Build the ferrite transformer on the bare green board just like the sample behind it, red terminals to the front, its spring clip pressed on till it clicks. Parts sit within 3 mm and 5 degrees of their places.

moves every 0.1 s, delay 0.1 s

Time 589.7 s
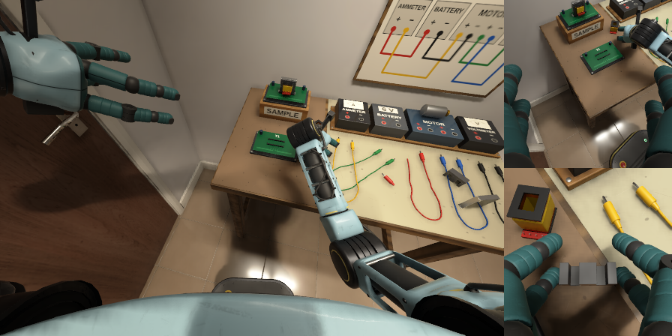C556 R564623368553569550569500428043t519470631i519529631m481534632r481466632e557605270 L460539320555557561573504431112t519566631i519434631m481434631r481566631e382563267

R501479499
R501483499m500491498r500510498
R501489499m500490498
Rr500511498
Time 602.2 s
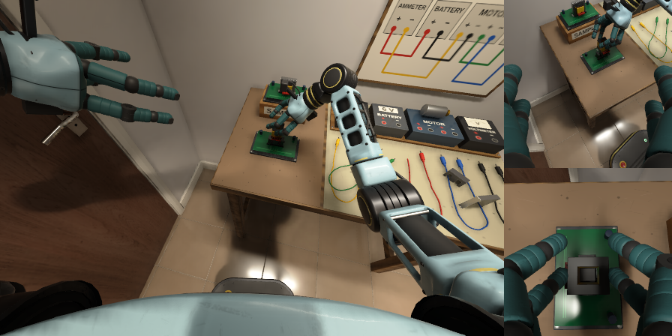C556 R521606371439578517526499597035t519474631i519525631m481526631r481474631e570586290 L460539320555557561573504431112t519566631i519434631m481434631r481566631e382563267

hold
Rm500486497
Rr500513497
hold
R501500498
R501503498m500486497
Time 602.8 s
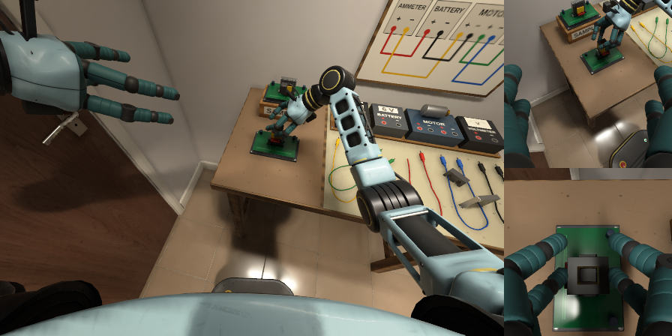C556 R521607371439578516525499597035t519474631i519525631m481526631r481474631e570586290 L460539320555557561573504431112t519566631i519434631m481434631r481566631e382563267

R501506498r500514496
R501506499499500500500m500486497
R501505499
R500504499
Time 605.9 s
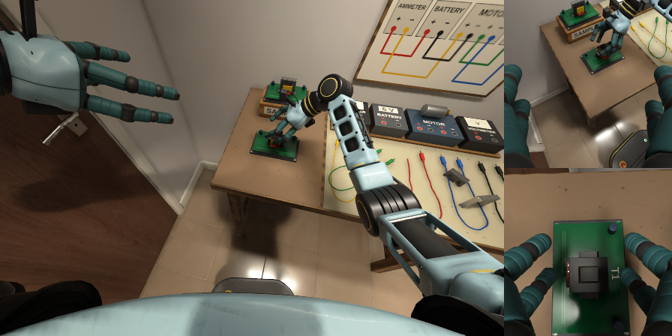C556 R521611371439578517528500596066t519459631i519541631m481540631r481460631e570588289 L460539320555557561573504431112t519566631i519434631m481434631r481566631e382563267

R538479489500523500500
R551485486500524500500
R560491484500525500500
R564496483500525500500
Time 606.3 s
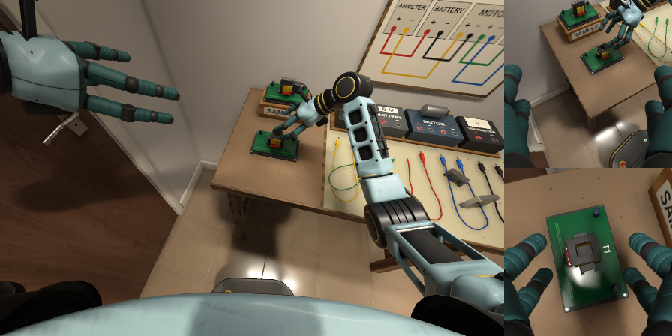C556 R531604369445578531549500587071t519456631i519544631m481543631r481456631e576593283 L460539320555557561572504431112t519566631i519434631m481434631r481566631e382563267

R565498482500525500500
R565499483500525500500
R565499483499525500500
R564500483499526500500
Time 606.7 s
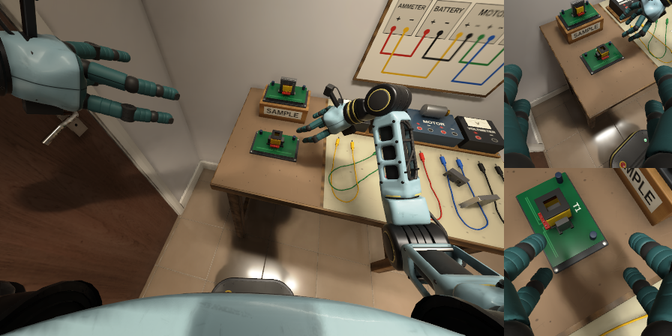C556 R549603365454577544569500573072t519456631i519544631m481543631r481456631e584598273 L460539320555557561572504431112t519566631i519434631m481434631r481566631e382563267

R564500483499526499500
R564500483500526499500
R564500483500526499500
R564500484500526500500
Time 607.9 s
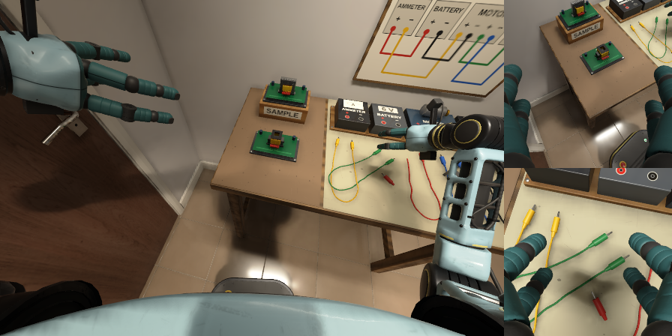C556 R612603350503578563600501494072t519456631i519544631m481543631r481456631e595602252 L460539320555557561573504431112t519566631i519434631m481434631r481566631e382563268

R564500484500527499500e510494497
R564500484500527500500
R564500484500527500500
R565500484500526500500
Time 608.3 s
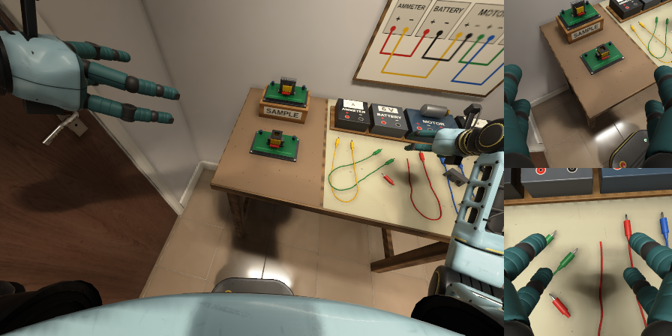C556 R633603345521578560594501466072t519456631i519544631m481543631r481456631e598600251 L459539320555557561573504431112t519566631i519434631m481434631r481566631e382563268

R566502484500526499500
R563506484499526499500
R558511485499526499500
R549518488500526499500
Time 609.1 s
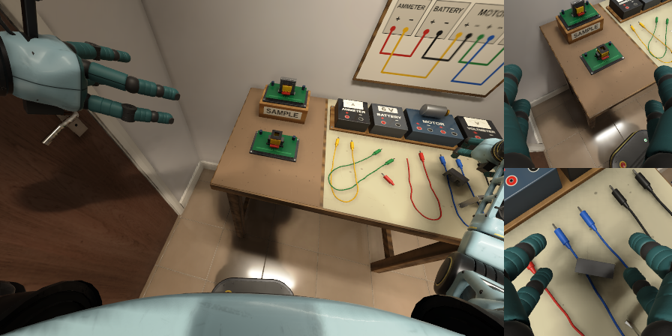C556 R668610336549578539562501421072t519456631i519544631m481543631r481456631e601596256 L460539320555557561573504431112t519566631i519434631m481434631r481566631e381563268

R504523498500511499500
R501515499
hold
hold
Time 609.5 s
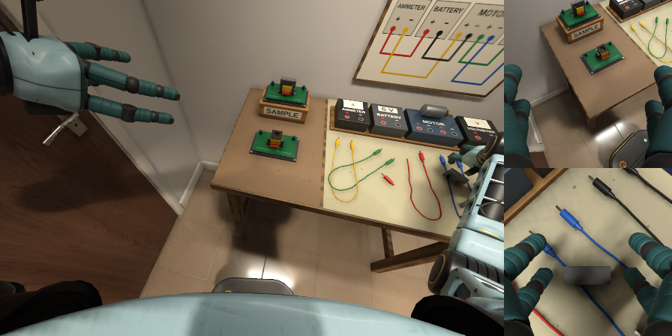C556 R670618336555578532550500413072t519456631i519544631m481543631r481456631e599597257 L460539320555557561573504431112t519566631i519434631m481434631r481566631e381563267

hold
hold
hold
R499506499
R499512499499499500500t500507500i500494500m500493500r500506500
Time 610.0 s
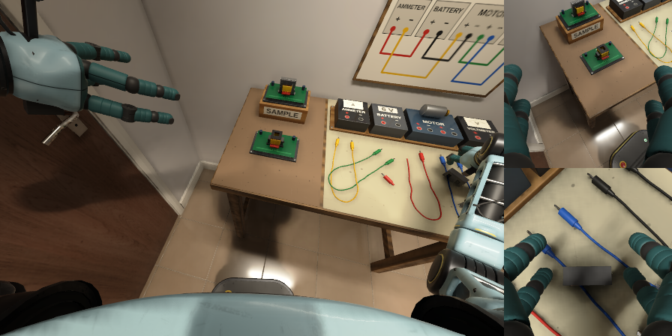C556 R670619336555577531549500413072t519456631i519544631m481543631r481456631e599597258 L460539320555557561573504431112t519566631i519434631m481434631r481566631e381563268

R499516499t500513500i500488500m500487500r500512500
R499516499i500488500
R499511499t500501500i500498500m500498500r500502500
Rt500504499i500493499m500493499r500507499
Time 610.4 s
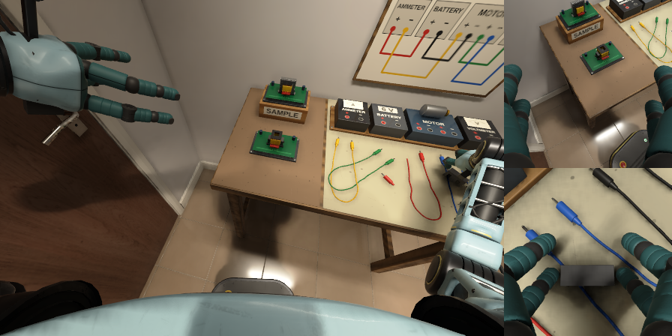C556 R670623336555578531550499413053t519466631i519535631m481534631r481464631e598598257 L460539320555557561573504431112t519566631i519434631m481434631r481566631e381563268

R500502499t500508499i500487498m500486498r500514498
Rt500514498i500479496m500478496r500522496
Rt500511498
Rt500496501i500506501m500498500r500504500
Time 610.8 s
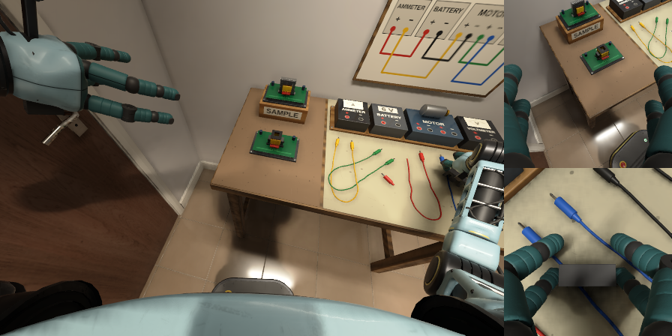C556 R670625336555578531550499413034t519474630i519524630m481532631r481466631e598599257 L460539320555557561573504431112t519566631i519434631m481434631r481566631e382563268

Rm500498500r500505500
R500498499m500497500r500506500
R500494499m500495500r500507499
R500490499r500508499
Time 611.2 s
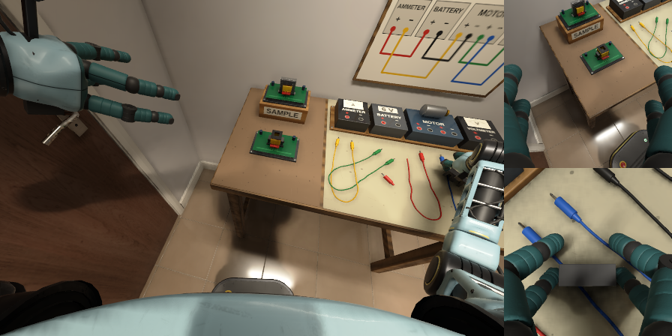C556 R670625336555578531550499413040t519471631i519527630m481533631r481466631e598598257 L460539320555557561573504431112t519566631i519434631m481434631r481566631e382564268

R500483499m500493500r500509499
R499478499
R499478499m500491499r500509499
R499482499r500510499
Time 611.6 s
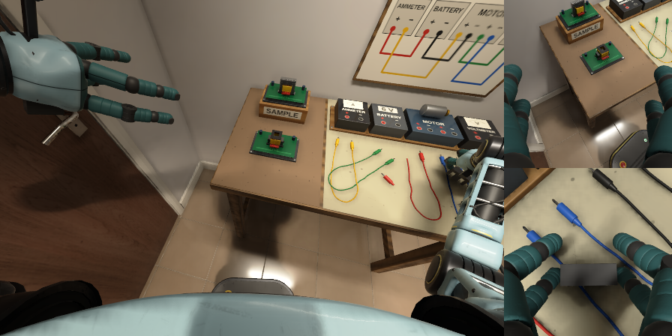C556 R670621336555578531550499413043t519470631i519530631m481534632r481467631e598598257 L459539320555557561573504431112t519566631i519434631m481434631r481566631e381563267

R500488499m500490498
Rm500489498
Rm500488498r500511498
Rm500488498
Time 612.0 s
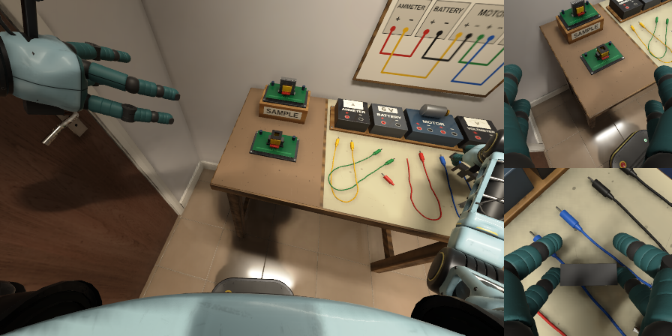C556 R670617336555578531550499413043t519470631i519530631m481534632r481467632e599597258 L459539320555557561573504431112t519566631i519434631m481434631r481566631e381563267

R499499499m500487498r500512498
Rr500513498
Rm500486497
Rm500485497r500514497
R499499499
R498499499m500484497r500515497
hold
Rm500483496r500516496
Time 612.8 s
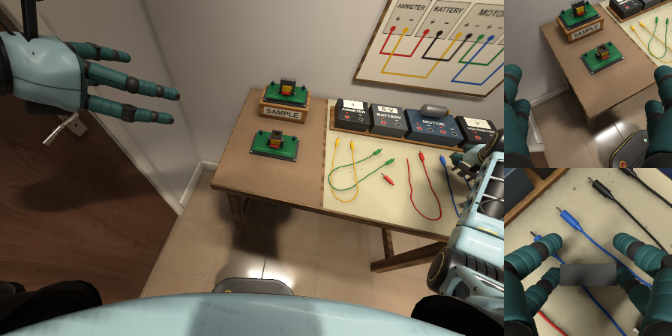C556 R670616336555578531550499413043t519470631i519530631m481533631r481467632e599597258 L460539320555557561573504431112t519566631i519434631m481434631r481566631e381563267

Rr500517496
Rm500482496
Rm500482496r500518496
Rm500481496
R496495500500499500500t500497500i500503500m500484496r500516496
R490490501500498500500
R480482504500496500500t500498500
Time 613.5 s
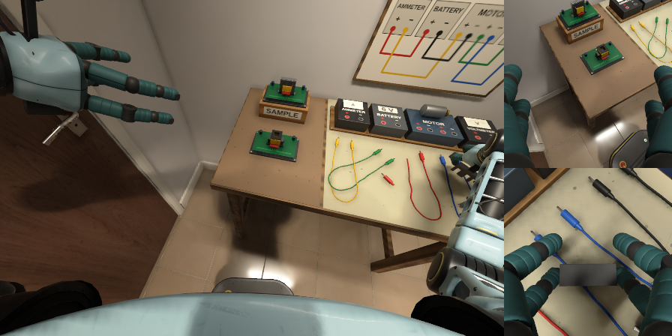C556 R670616336555578531550499413044t519470631i519530631m481533631r481467631e599597258 L460539320555557561573504431112t519566631i519434631m481434631r481566631e381563267

R468474507500494500500e498502500
R456468510500492500500m500483497
R446465512500490501500r500517497
R439466514500489501500
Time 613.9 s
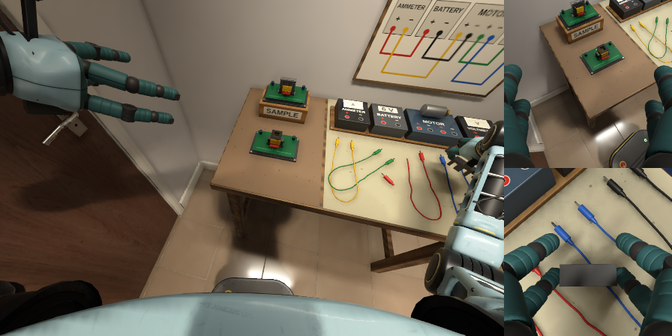C556 R661609338553578534554499416048t519468631i519532631m481533631r481467631e598598258 L460539320554557561573505431112t519566631i519434631m481434631r481566631e381563268

R434469515500489501500
R432474516500489501500e487503511
R430479517500489501500e486503511
R429484517500489501500e484503512
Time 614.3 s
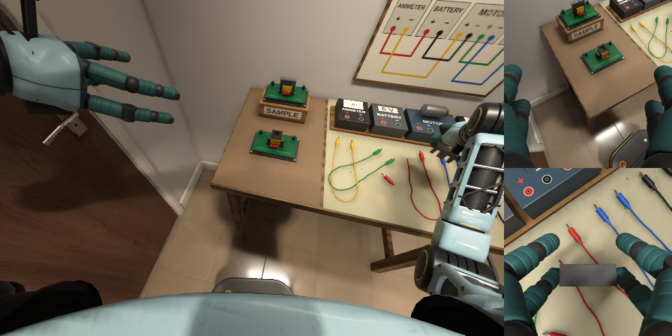C556 R642600343549578540564499423048t519468631i519532631m481533631r481467631e594599261 L460539320554557561573504431112t519566631i519434631m481434631r481566631e381563268

R428489517500490500500e482504513
R427493517500490501500e479504514
R427496517500490501500e478504514
R427497517500490501500r500518497e477503514
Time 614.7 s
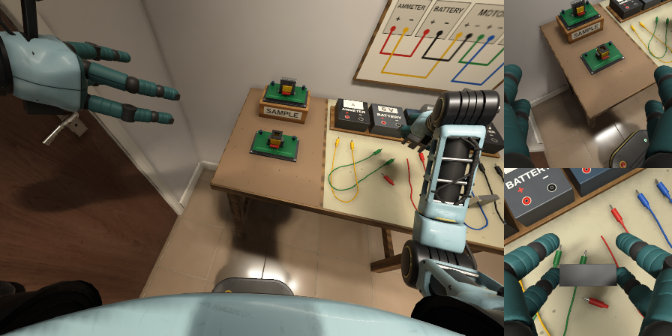C556 R619596349544578545572499431048t519468631i519532631m481533631r481467631e589601264 L460539320554557561573504431112t519566631i519434631m481434631r481566631e382563267

R427499517500489501500
R427499517500489501500m500482497
R427500517500489501500
R428499517501490500500
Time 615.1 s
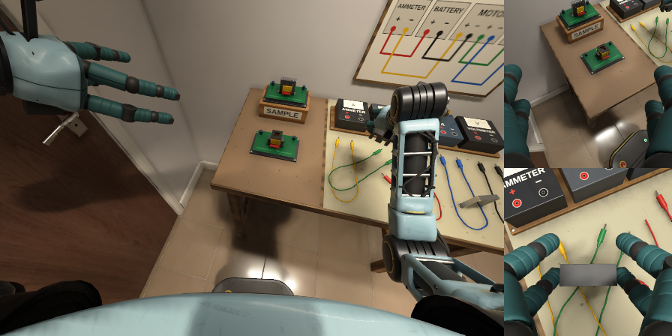C556 R599595354539578549578499438048t519468631i519532631m481533631r481467631e581601269 L460539320554557561573504431112t519566631i519434631m481434631r481566631e382563267

R428499517501490500500e473497517
R428499517501489501500r500518496e473495517
R428499517500489501500e472493518
R428499517500489501500m500482496e469491518
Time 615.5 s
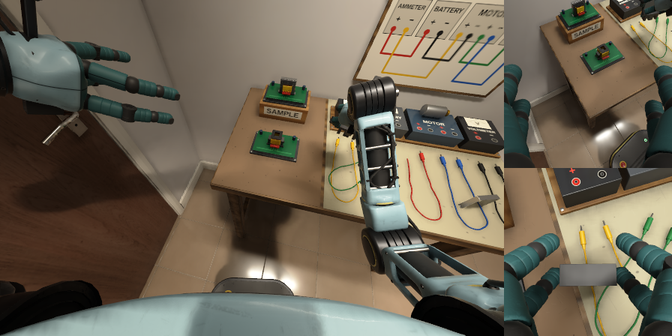C556 R573595361533578553585499448048t519468631i519532631m481533631r481467631e573601274 L460539320554557561573504431112t519566631i519434631m481434631r481566631e382563267

R428499517500490501500e468490517
R428500517500490501500
R428501517501490501500
R431505516501490501500
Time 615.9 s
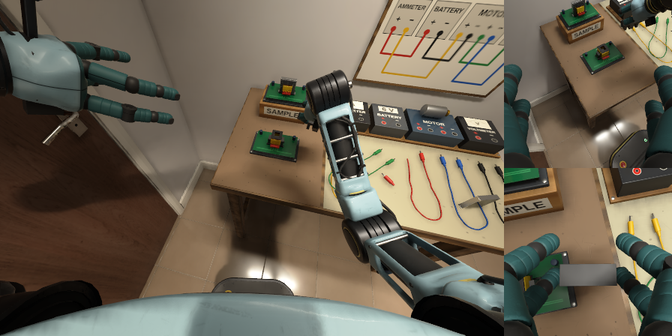C556 R550596367527578556591499458048t519468631i519532631m481533631r481467631e563598280 L460539320554557561573504431112t519566631i519434631m481434631r481566631e382563267

R435512514501489501500r500519496
R448518511501490501500
R464522507501490501500
R480522504500492501500e498503497
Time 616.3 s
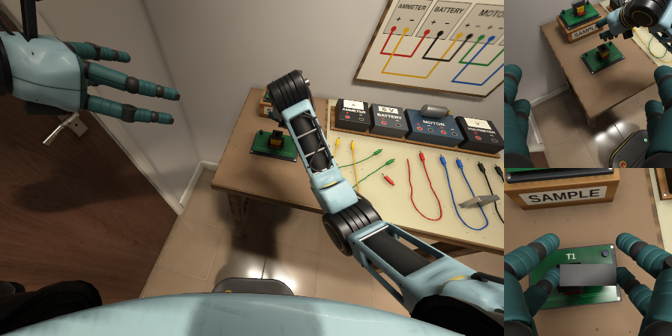C556 R530599372521578559595500468048t519468631i519532631m481533631r481467631e553594283 L460539320555557561573504431112t519566631i519434631m481434631r481566631e382563267

R492520501m500481496e503504496
R499514500
R501508499
hold
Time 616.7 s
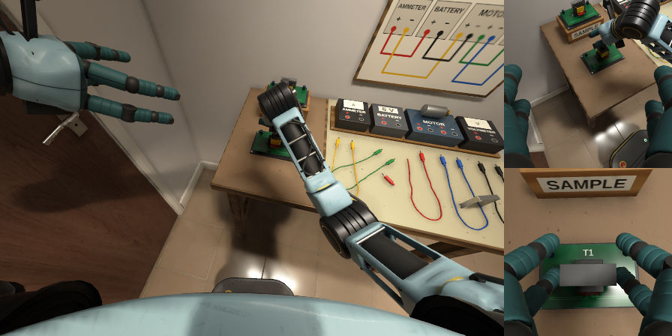C556 R524605374517578560596500474048t519468631i519532631m481533631r481467631e552595282 L460539320555557561573504431112t519566631i519434631m481434631r481566631e382563267

Rm500481495
Rr500519495
R501500499
hold
R501501498
R501503497501500499500
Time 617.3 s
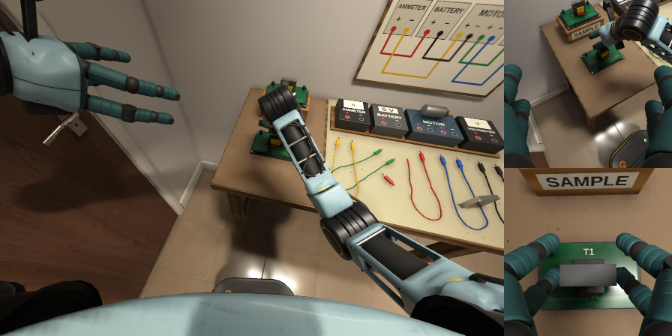C556 R524606374516578560597500474048t519468631i519532631m481533631r481467631e552596281 L460539320555557561573504431112t519566631i519434631m481434631r481566631e382563267

R501505497r500520495
R501504498
R501504498
R501504499r500520496
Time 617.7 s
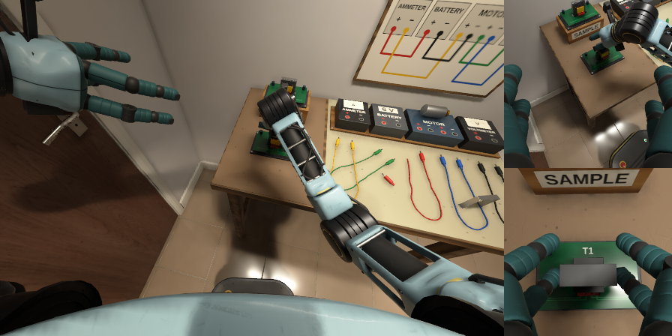C556 R524608373517578561597500474048t519468631i519532631m481533631r481467631e553597281 L460539320555557561573504431112t519566631i519434631m481434631r481566631e382563267

R501506499
R501507499
R501510499
R502512499m500481496
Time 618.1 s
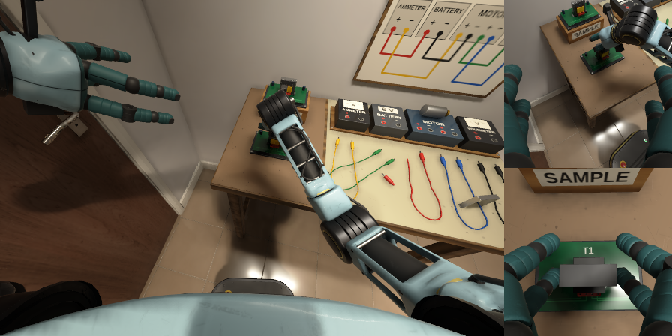C556 R524609374517577561597500474048t519468631i519532631m481533631r481467631e553597280 L460539320555557561573504431112t519566631i519434631m481434631r481566631e382563268

R502509499
R501507498
R501505498
hold
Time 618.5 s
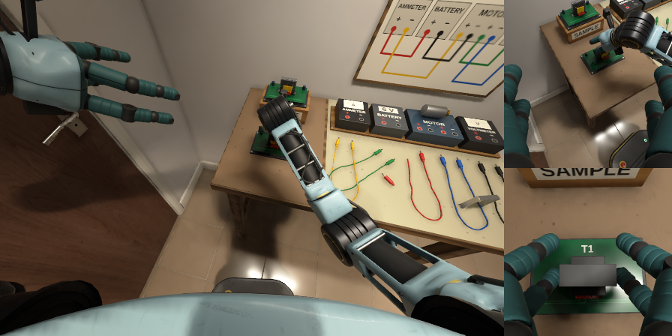C556 R524613373517578561597500474048t519468631i519532631m481533631r481467631e553598279 L460539320555557561573504431112t519566631i519434631m481434631r481566631e382563267

hold
Rm500480497r500521496
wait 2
R501500499t500488500i500512500m500493499r500508499
Rm500495499r500506499
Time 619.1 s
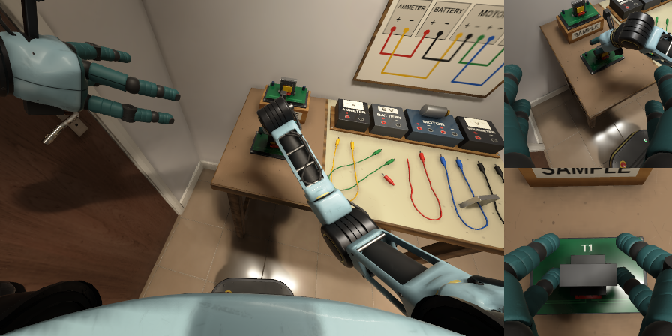C556 R524613373517577561597500474049t519467631i519532631m481533631r481467631e553598279 L460539320555557561573504431112t519566631i519434631m481434631r481566631e382563268

Rm500497500r500504499
Ri500505500m500499500r500502500
Rm500501500r500501500
Rm500502500r500498500
Rm500504500r500496500
R501499499m500505500r500495500
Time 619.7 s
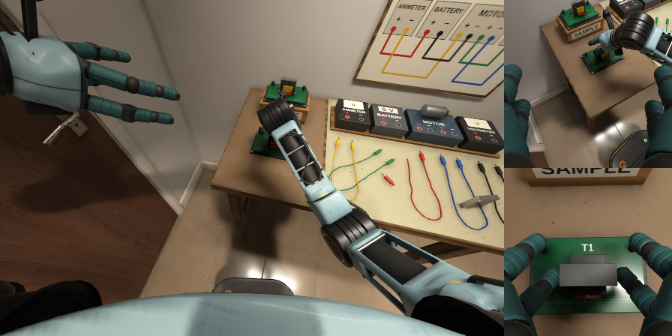C556 R524613373517578561597500474072t519456631i519544631m481535631r481466631e553598279 L460539320555557561573504431112t519566631i519434631m481434631r481566631e382563267

Rm500507500r500493500
Rm500507500r500493500
R502499499r500494500
R502499499
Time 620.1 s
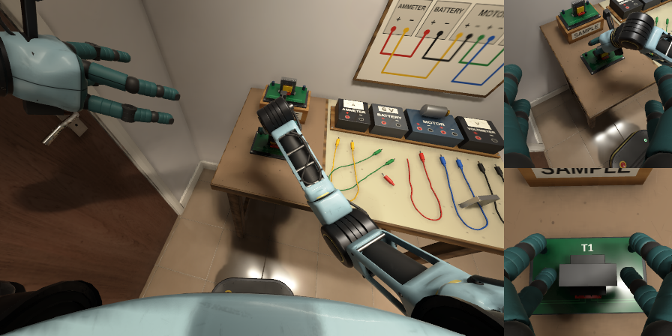C556 R524613373517578561597500474072t519456631i519544631m481540631r481460631e553598279 L460539320555557561573504431112t519566631i519434631m481434631r481566631e382563267

hold
R502499499
hold
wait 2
R501491499
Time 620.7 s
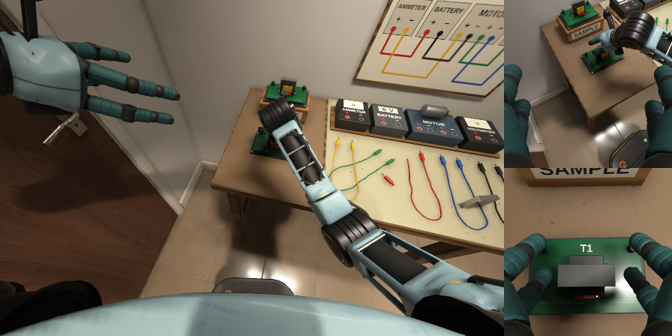C556 R525613373517577561597500474072t519456631i519544631m481544631r481456631e553598279 L460539320555557561573504431112t519566631i519434631m481434631r481566631e382563267

R503481498t500498500i500502500m500502500r500498500
R512470494502499500500
R525464489503497500500e518502500
R543469482503496500500e530509492
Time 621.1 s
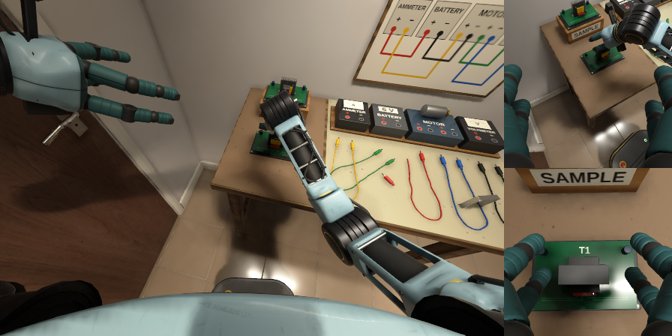C556 R526607372516577562597500475075t519454631i519545631m481545631r481455631e554598279 L460539320555557561573504431112t519566631i519434631m481434631r481566631e382563267

R556478476503496500500e539513483
R565488472503496500500e544516475
R569494470503496499500e546516468
R570498470503496499500e546514464
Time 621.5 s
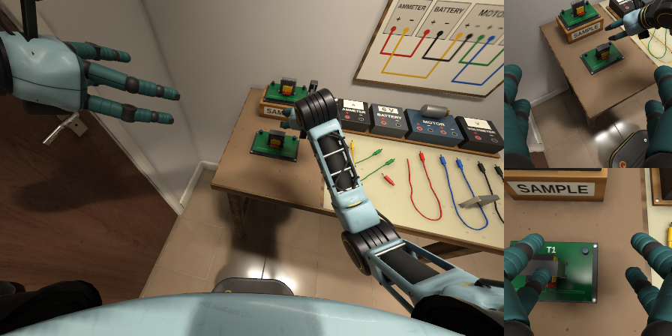C556 R543600365513575565598501480075t519454631i519546631m481546631r481454631e564601275 L460539320555557561572504431112t519566631i519434631m481434631r481566631e382563267

R570499470503496499500e544511461
R570499470503497499500e543507459
R570499470503497499500
R571499470503497499500
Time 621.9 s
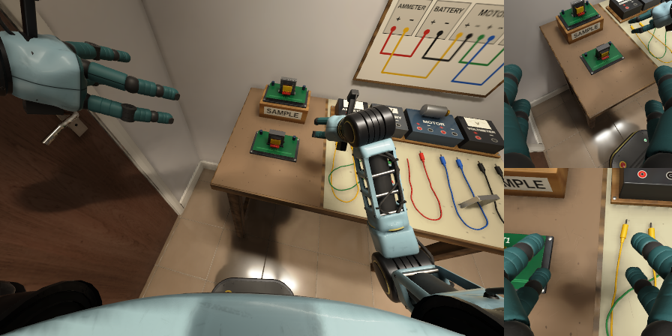C556 R565600356510572568599502484075t519454631i519546631m481546631r481454631e578606263 L460539320555557561572504431112t519566631i519434631m481434631r481566631e382564267

R571499470503496499500
R571499470503496499500
R570499469503496499500
R570499470503497499500
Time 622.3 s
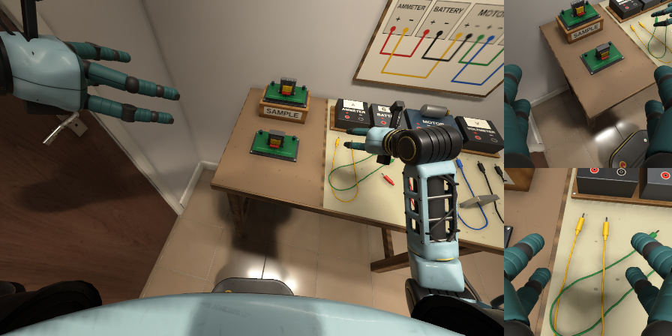C556 R587600347507570571599502489076t519454631i519546631m481546631r481454631e589606248 L460539320555557561572504431112t519566631i519434631m481434631r481566631e382564268

R570499470503497499500
R570500470503497499500
R569499470503496499500
R569499470503497499500e513491475
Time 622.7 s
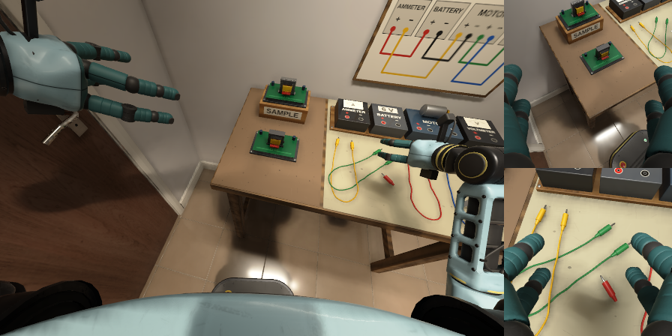C556 R608600338504567574600502493076t519454631i519546631m481546631r481454631e594605236 L460539320555557561572504431112t519566631i519434631m481434631r481566631e382564268

R569499470503497499500
R570499470503497499500
R570499470503497499500
R570499470503497499500
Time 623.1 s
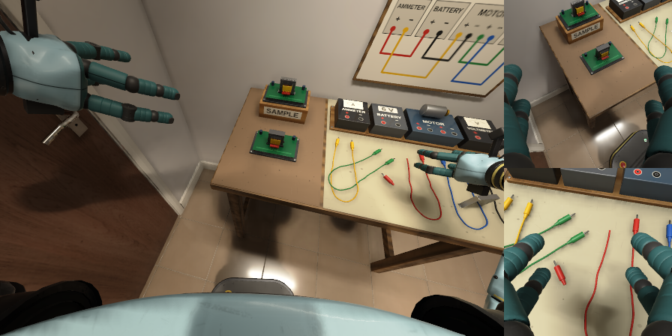C556 R628600330501565576600502497076t519454631i519546631m481546631r481454631e598602229 L460539320555557561572504431112t519566631i519434631m481434631r481566631e382563268

R569500470503497499500
R568503470503497499500
R566507471503497499500
R559516474503496499500
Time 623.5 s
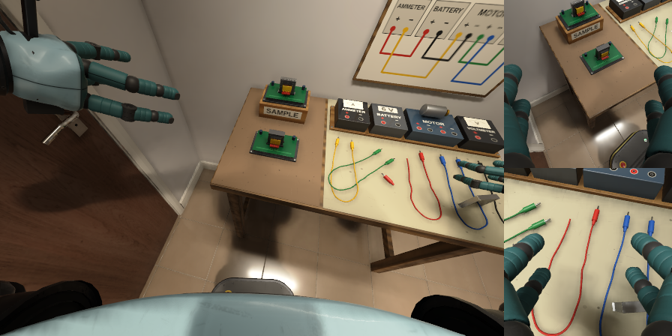C556 R652600320498563578600501502076t519454631i519546631m481546631r481454631e603598228 L459539320555557561572504431112t519566631i519434631m481434631r481566631e381563268

R549524479503496499500
R533526486503497499500
R517524492
R507516496
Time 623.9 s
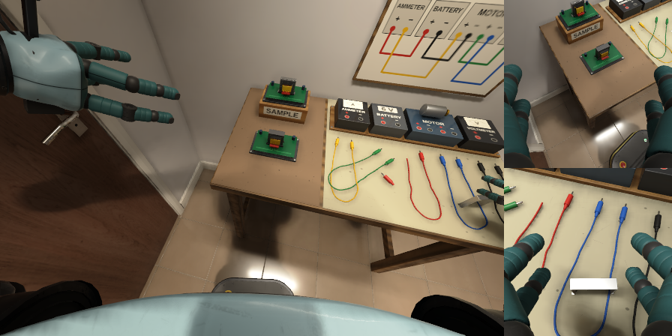C556 R667607314494560580600501506076t519454631i519546631m481546631r481454631e607594230 L459539321555557561572504431112t519566631i519434631m481434631r481566631e381563268

R501509498
hold
R499501499
hold
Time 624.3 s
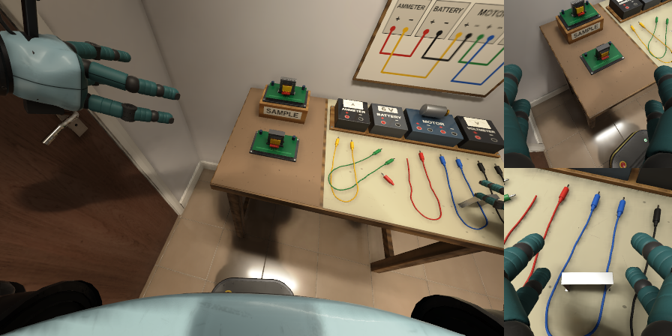C556 R668611313495559580600500506076t519454631i519546631m481546631r481454631e607594230 L460539320555557561573504431112t519566631i519434631m481434631r481566631e381563268

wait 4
R498500499
hold
hold
hold
R499505500
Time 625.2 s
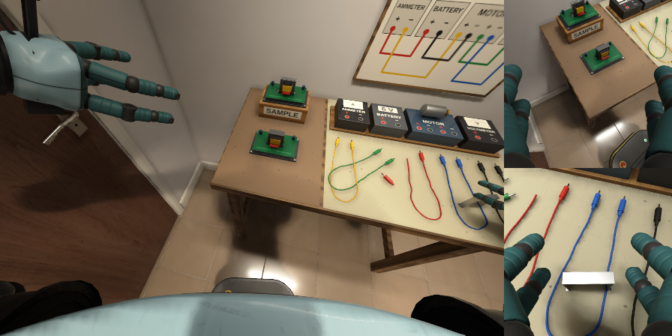C556 R668611313495560580600500506076t519454631i519546631m481546631r481454631e607595230 L459539320555557561573504431112t519566631i519434631m481434631r481566631e381563268

R499512500t500506500i500494500m500495500r500506500
R499516500t500513500i500487500m500489500r500512500
R499516500m500489500
R499511500t500512500i500488500m500489500r500512500
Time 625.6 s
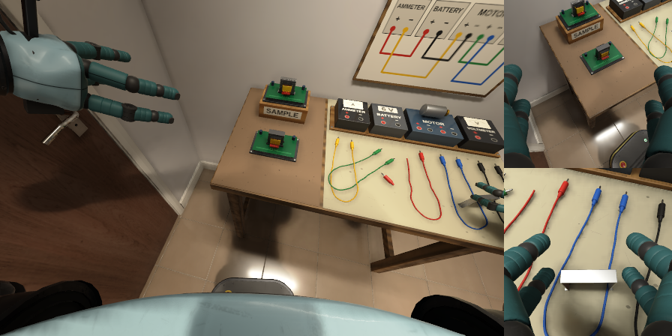C556 R668614313495560580600500506066t519459631i519541631m481542631r481458631e606595230 L459539320555557561573504431112t519566631i519434631m481434631r481566631e381563268

Rt500505500i500495500m500490500r500505500
Rt500505500i500495500m500501500r500499500
Ri500495499m500495499r500506499
Rt500514496i500478494m500476494r500525494
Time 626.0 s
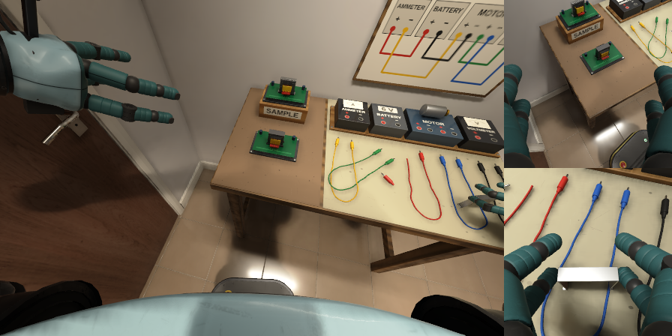C556 R668617313495560580600500506044t519470631i519531631m481537632r481463631e606596230 L460539321555557561573504431112t519566631i519434631m481434631r481566631e381563268

Rt500526490i500461483m500457484r500544483
Rt500531485i500456474m500447474r500553473
R500497498t500490503i500514504m500492500r500507500
R500494499t500481507m500491500r500508500
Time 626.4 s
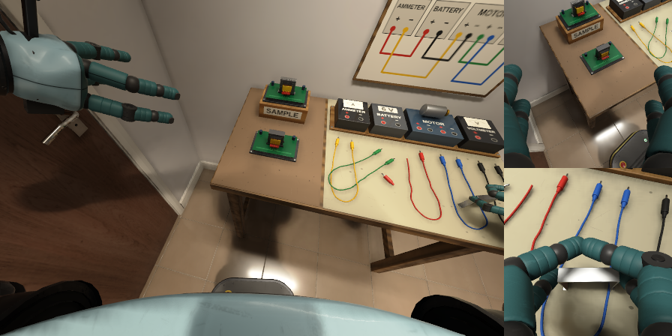C556 R668617313495560580600500506000t519491624i519501620m481535631r481466631e606596230 L459539320555557561573504431112t519566631i519434631m481434631r481566631e381563268

R500489499t500481507i500527510m500490500r500510500
R499482499500499500500t500491502i500515504m500487499r500512499
R499478499t500498500m500486498r500514499
R499478499m500484498r500516498
